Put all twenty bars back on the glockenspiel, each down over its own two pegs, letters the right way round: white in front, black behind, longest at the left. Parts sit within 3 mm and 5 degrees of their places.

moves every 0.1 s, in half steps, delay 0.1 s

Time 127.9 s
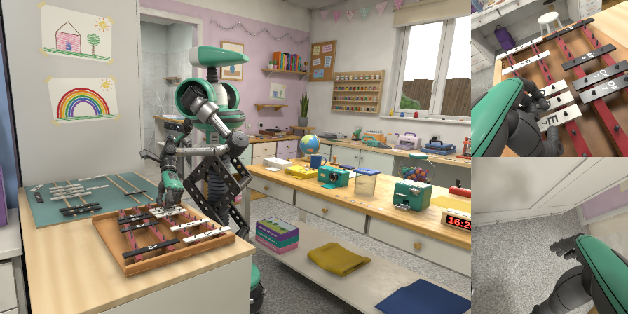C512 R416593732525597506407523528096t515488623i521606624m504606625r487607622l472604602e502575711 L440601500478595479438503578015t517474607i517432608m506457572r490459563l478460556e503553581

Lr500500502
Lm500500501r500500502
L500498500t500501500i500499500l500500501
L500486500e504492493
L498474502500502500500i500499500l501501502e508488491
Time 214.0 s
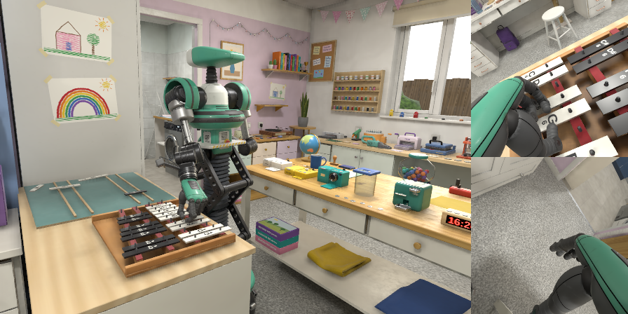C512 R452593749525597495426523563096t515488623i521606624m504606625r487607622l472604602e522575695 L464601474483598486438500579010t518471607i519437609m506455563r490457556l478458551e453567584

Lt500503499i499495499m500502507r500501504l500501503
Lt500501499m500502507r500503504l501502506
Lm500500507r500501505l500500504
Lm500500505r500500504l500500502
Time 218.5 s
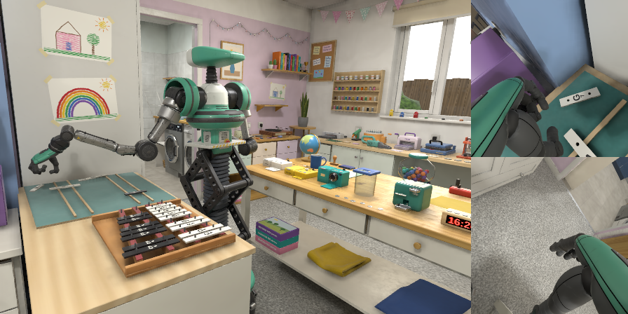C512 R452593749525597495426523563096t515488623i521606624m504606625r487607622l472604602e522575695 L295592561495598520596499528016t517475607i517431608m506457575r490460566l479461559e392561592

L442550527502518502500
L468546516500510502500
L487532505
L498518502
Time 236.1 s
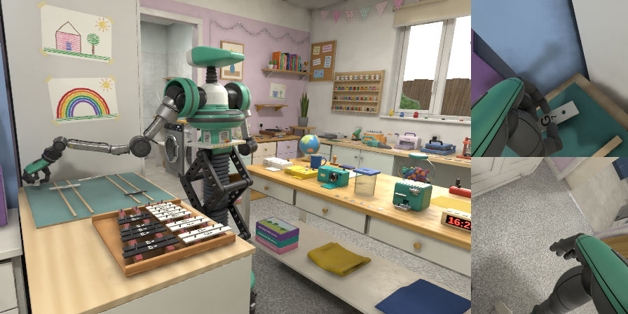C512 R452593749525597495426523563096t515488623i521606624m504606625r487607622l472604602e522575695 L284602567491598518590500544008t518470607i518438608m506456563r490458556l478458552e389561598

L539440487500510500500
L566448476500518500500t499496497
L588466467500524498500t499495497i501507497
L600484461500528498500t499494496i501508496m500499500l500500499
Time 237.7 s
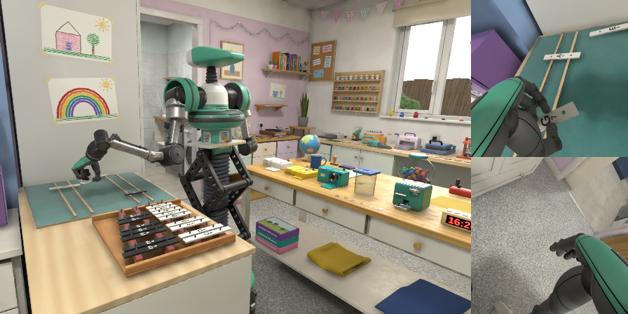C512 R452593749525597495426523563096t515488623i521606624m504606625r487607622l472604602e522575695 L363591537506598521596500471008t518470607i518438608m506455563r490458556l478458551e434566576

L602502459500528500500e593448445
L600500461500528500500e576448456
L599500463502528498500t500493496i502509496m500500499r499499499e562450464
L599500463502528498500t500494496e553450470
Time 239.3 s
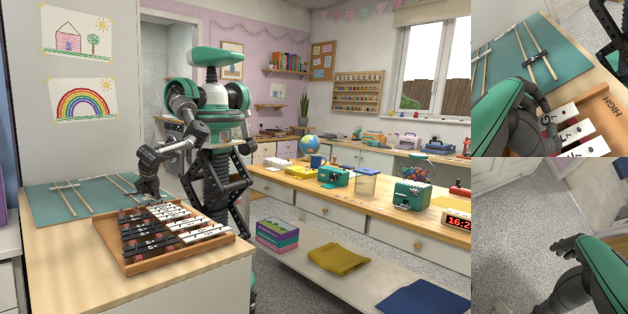C512 R452593749525597495426523563096t515488623i521606624m504606625r487607622l472604602e522575695 L431596510518597514560500420008t518470607i518438609m506455562r490457556l478458551e461539558

Lr500500501
L500500502
L501506506505498495500l501500501
L500510510508496491500
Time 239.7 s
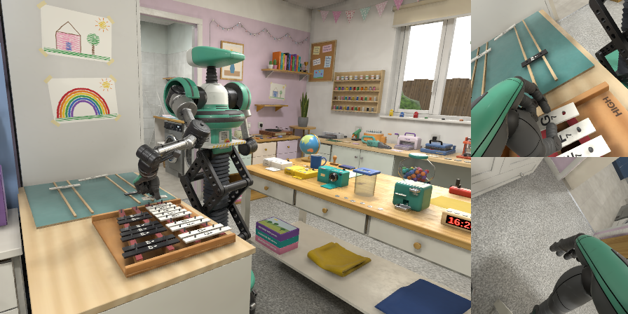C512 R452593749525597495426523563096t515488623i521606624m504606625r487607622l472604602e522575695 L431596511519597514560500420008t517470607i518438609m506455563r490457556l478458551e461539558

L498512508
L499510504
L500510500500500498500
L500510500
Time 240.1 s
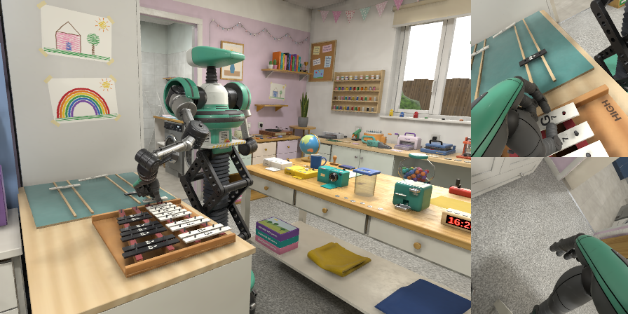C512 R452593749525597495426523563096t515488623i521606624m504606625r487607622l472604602e522575695 L431599512523596518561500421008t517470607i518438609m506455563r490457557l478458552e459540557

L498508500500500500500
L500508500
L500508500
L500506500t500498499i501505498
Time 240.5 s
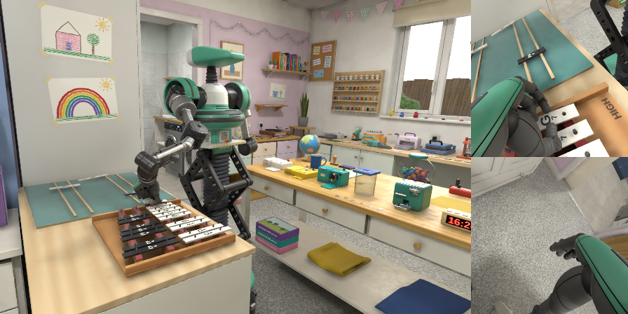C512 R452593749525597495426523563096t515488623i521606624m504606625r487607622l472604602e522575695 L431601512523596518561500421008t517470607i518438609m506455563r490457557l478458552e459541557

Lt500499499i500502499
Lt500501500i500499500
L500500500t500502500i500498500
Lt500503500i500497500
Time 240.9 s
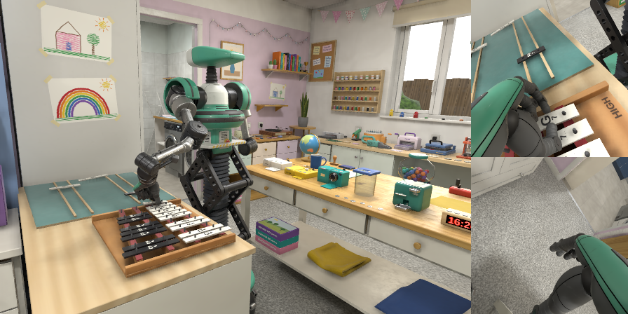C512 R452593749525597495426523563096t515488623i521606624m504606625r487607622l472604602e522575695 L431601512523596518561500421009t517470607i518438609m506455563r490457557l478458552e459541557

Lt500505500i499494499m500501504r500502503l500501501
Lt500502499i499496499m500500506r500501504l501502505
Lm500500506r500502506l500501504
Lm500500506r500500504l500501502
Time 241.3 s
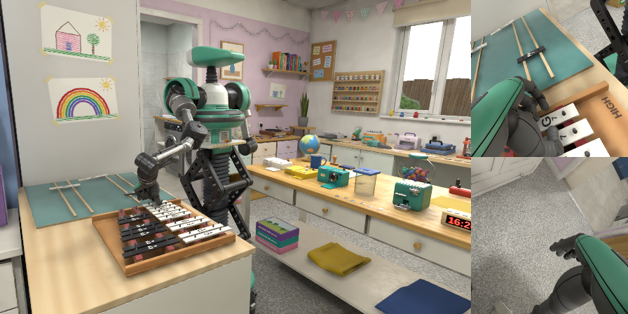C512 R452593749525597495426523563096t515488623i521606624m504606625r487607622l472604602e522575695 L431601512523596518561500421015t517474606i517432608m506455569r490459561l479460555e458541557

Lm500501505r500500502l500500502
Lr500500502
hold
Lm500500501r500500502l500500502
L500498502t500502500i500499500r500501501
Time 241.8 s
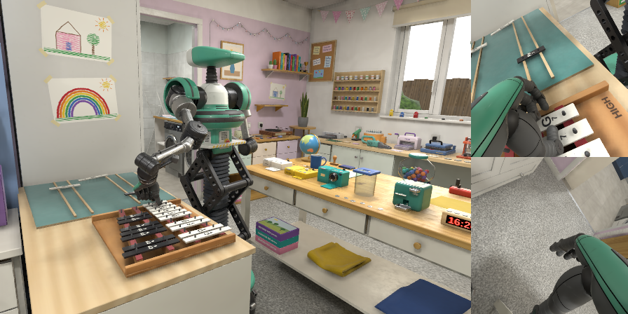C512 R452593749525597495426523563096t515488623i521606624m504606625r487607622l472604602e522575695 L431601512523596518561500421014t517474606i517432608m506456574r490459565l478460558e458541557

L500486502r500501501
L495472503
L478460518l501501501
L456454538
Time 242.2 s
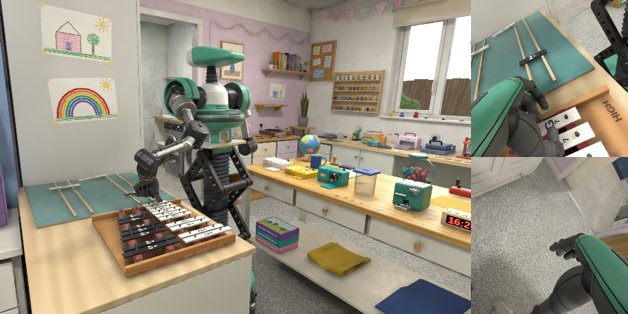C512 R452593749525597495426523563096t515488623i521606624m504606625r487607622l472604602e522575695 L429596514523596517561500421017t517476606i517431608m506456574r490460566l478460559e461540558

L434466554500498500500
L420482562e509516516
L413494568e504510509
L413498568502498500500e494516509
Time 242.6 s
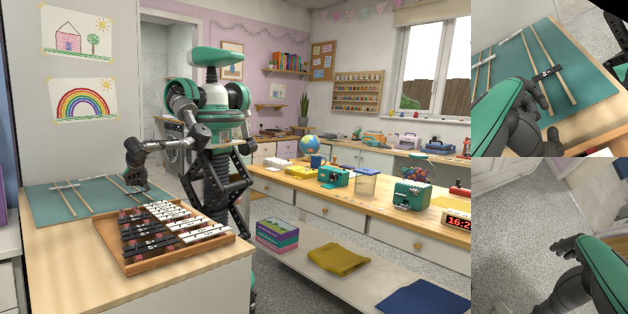C512 R452593749525597495426523563096t515488623i521606624m504606625r487607622l472604602e522575695 L413591526523596517562499421017t517476606i517431608m506456574r490460566l479461560e463544561

L413498568502496502500
L413500568
L411500568e478514500
L411498568500498502500e477504491
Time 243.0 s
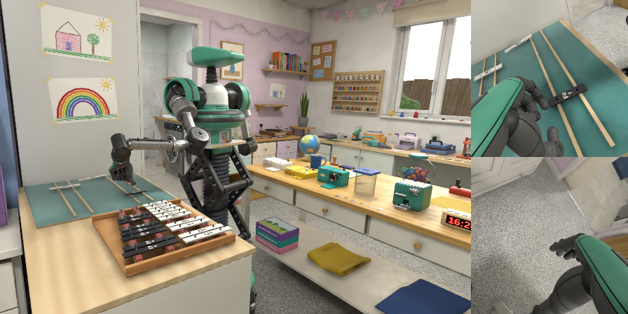C512 R452593749525597495426523563096t515488623i521606624m504606625r487607622l472604602e522575695 L393591541522596517563500422017t517476606i517431608m506456574r490460566l479461560e458548563

L413498568500496502500e471508494
L413500568
L411500568
L411498568500498502500
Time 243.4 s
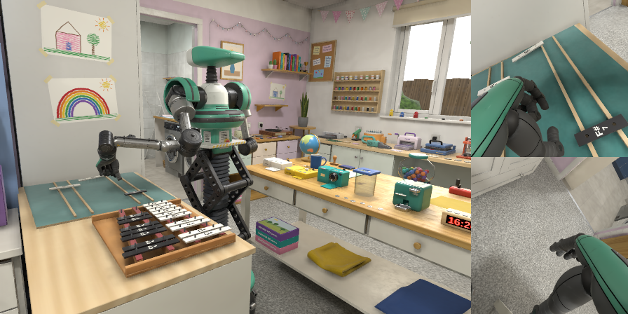C512 R452593749525597495426523563096t515488623i521606624m504606625r487607622l472604602e522574695 L374591555521596517564500423017t517476606i517431608m506456574r490460566l479461560e450551562

L413498566
L413498566500496502500
L413498566
L413498568
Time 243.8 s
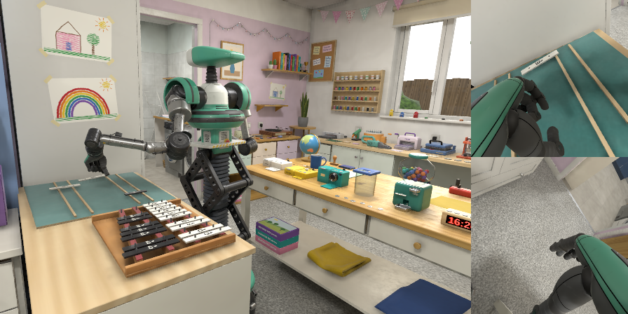C512 R452593749525597495426523563096t515488623i521606624m504606625r487607622l472604602e522574695 L357591568521596517565500424017t517476606i517431608m506456574r490460566l479461560e441553562

L413498566500498502500
L413498566
L413498566502496502500
L411500566
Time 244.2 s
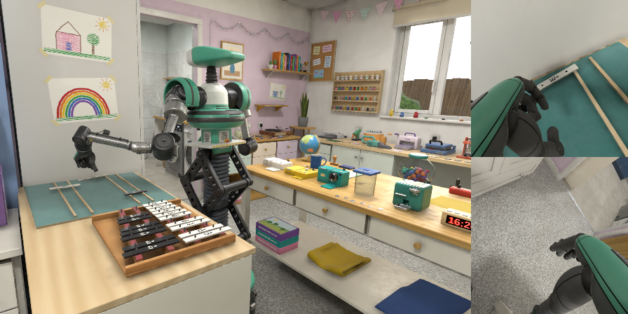C512 R452593749525597495426523563096t515488623i521606624m504606625r487607622l472604602e522574695 L336591584520596518566500425017t517476606i517431608m506456574r490460566l479461560e421555563

L413506566
L416516563500498502500
L431538551500496502500
L447554538
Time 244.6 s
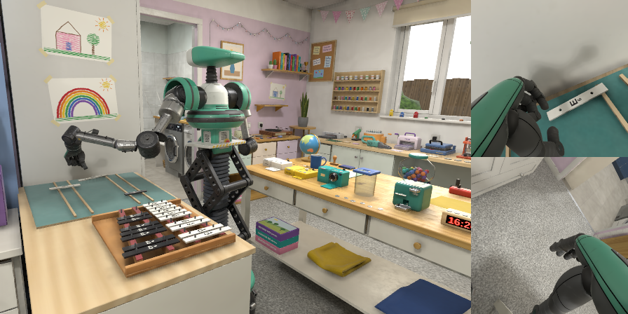C512 R452593749525597495426523563096t515488623i521606624m504606625r487607622l472604602e522574695 L318595598520596518567500426017t517476606i517431608m506456574r490460566l479461560e405554568

L471552521
L491538506
L500520500
hold
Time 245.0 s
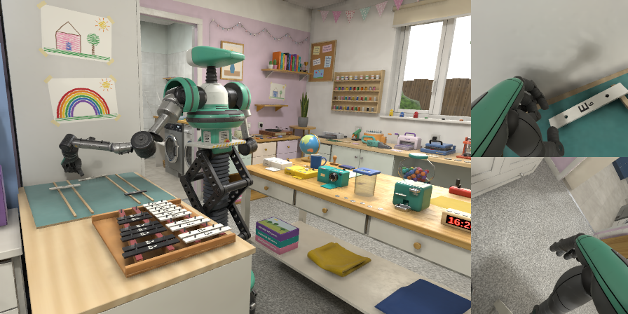C512 R452593749525597495426523563096t515488623i521606624m504606625r487607622l472604602e522574695 L315603600520596518568500426017t517476606i517431608m506456574r490460566l479461560e402555571

L500502500
hold
hold
L502506502
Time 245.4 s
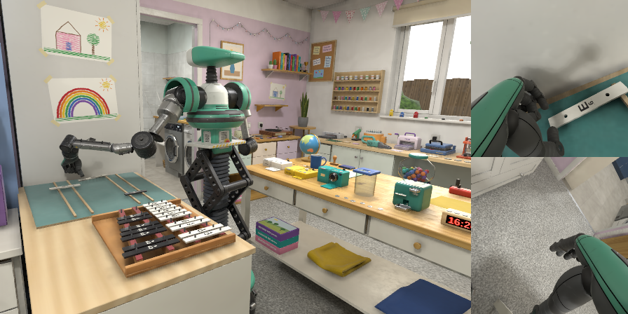C512 R452593749525597495426523563096t515488623i521606624m504606625r487607622l472604602e522574695 L315604600519596518568500426017t517476606i517431608m506456574r490460566l479461560e402555571

L501512504
L501522506500498500500
L501528506
L501524504
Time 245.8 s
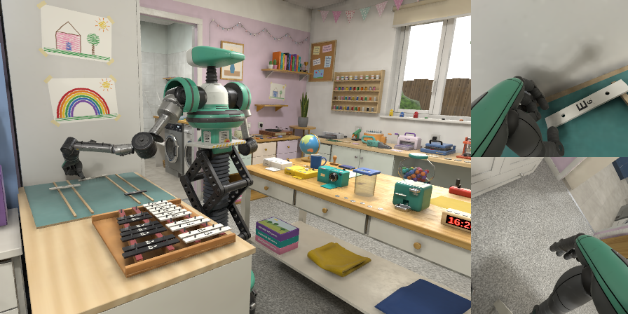C512 R452593749525597495426523563096t515488623i521606624m504606625r487607622l472604602e522574695 L315608602519596518568500427017t517476606i517431608m506456574r490460566l479461560e402556572

L502516502
hold
hold
hold
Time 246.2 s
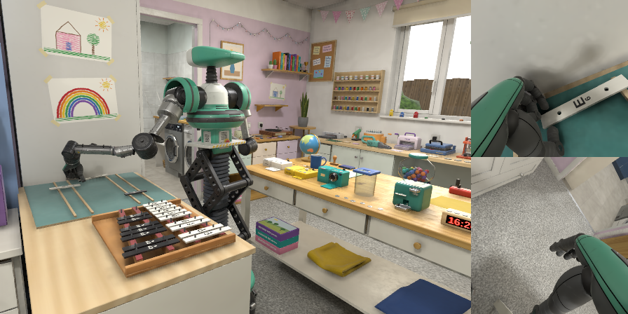C512 R452593749525597495426523563096t515488623i521606624m504606625r487607622l472604602e522574695 L315610602519596518568500427017t517476606i517431608m506456574r490460566l479461560e403557573

L500500500
L500502500
L500502500
L500502500
L500502500
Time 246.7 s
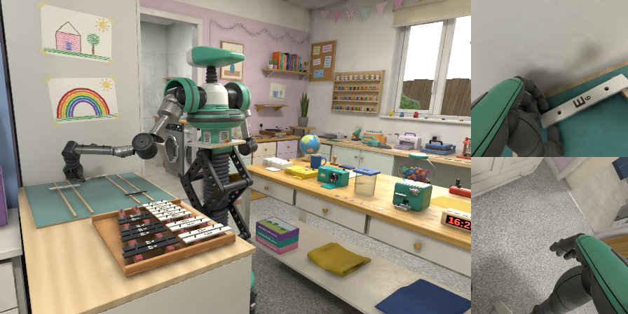C512 R452593749525597495426523563096t515488623i521606624m504606625r487607622l472604602e522574695 L315611602519596518568500427017t517476606i517431608m506456574r490460566l479461560e403557573

L502502500
L502502500t500495500i501505500
hold
Li500505500
L500502502i500505500
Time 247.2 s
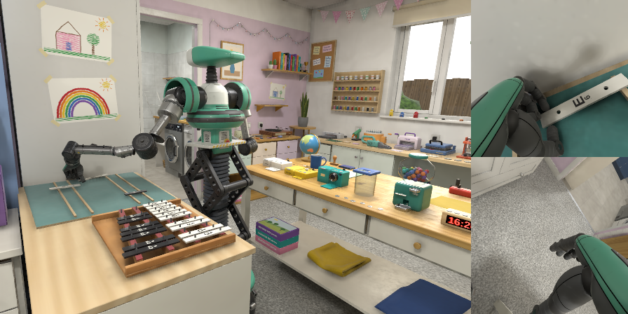C512 R452593749525597495426523563096t515488623i521606624m504606625r487607622l472604602e522574695 L315611602519596518568500427012t517473606i518435608m506456574r490460566l479461560e403557573

Lt500498501i500505500
Lt500497501i501505500
Lt500499500i500502499
Lt500496498i501504497m500500498r500500499l500500498
Lt500492496i501507495m500500497r500500497
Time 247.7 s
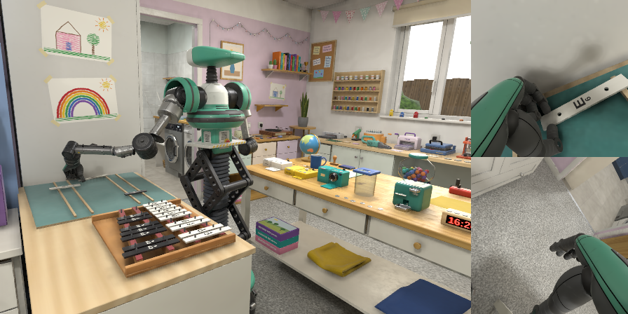C512 R452593749525597495426523563096t515488623i521606624m504606625r487607622l472604602e522574695 L315611602519596518568500427009t518471607i518439608m506456574r490460566l479461560e403557573

Lt501491496i502509495m500500497l501500497
Lt500491496i502511495m500500497r500500497l501499497
Lm500500497r500500497
Lm500500497r500500497l501500498
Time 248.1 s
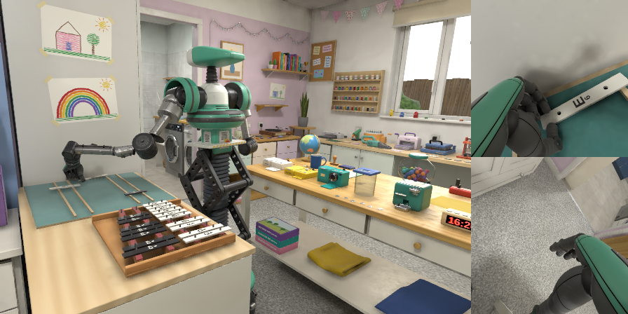C512 R452593749525597495426523563096t515488623i521606624m504606625r487607622l472604602e522574695 L315611602519596518568500427008t518470607i518439608m506456570r490460562l479460556e403557573

Lm500500497r500500497l500500498
hold
L500494500m500500497r500499497l500500498
L498486502
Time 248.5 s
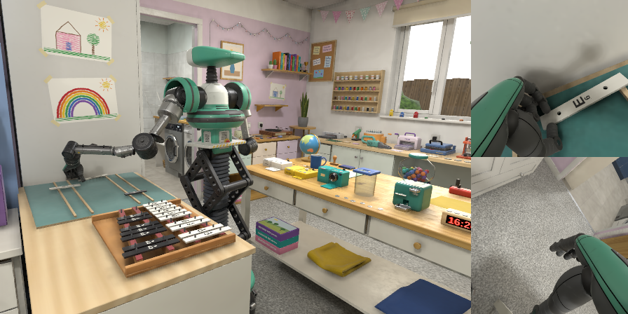C512 R452593749525597495426523563096t515488623i521606624m504606625r487607622l472604602e522574695 L315611602519596518568500427007t518470607i518439608m506456567r490460559l479460554e403557573

L498474500500496498500t500493496i502510495m500500497l500499498
L503466496500492498500t500496497i501507497m500499498r500499499
L513470488500484500500t500497497i501506497
L522486480500474500500r500498499l500499500
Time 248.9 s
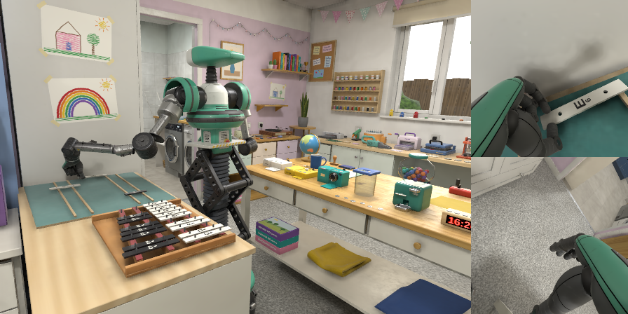C512 R452593749525597495426523563096t515488623i521606624m504606625r487607622l472604602e522574695 L315605601519596519571500430008t518470607i518439609m506455563r490459557l478459551e405557571

L529496477500468500500
L533500478500466498500t499496498i501507497
L533502480500466498500t499495497i501508496
L532506482500466500500t500494497i502509496
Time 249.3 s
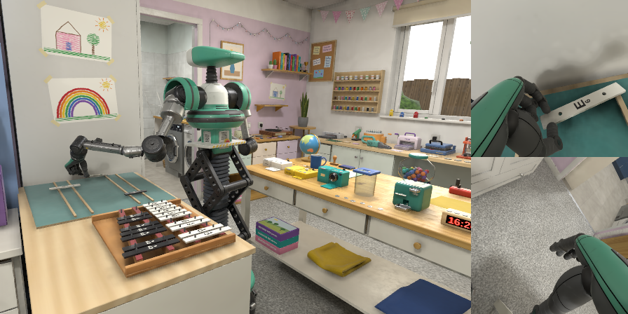C512 R452593749525597495426523563096t515488623i521606624m504606625r487607622l472604602e522574695 L321604597515596522584500446008t518470607i518439609m506455563r490457556l478459551e415559569

L526512485500474500500t500493496i502510495
L514520493500486500500t500492495
L504524499t499493496l500500499
L500524500t499496497i501507497r499499499
